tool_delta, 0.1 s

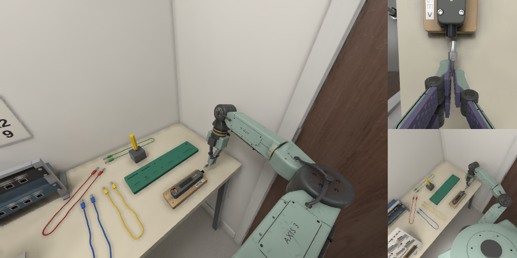R 83 510 475, -18 97 -16, -67 0 74, 3. Base. Camera 567, 0 57 82, 100 0 0

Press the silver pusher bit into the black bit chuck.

R496498517500502500497
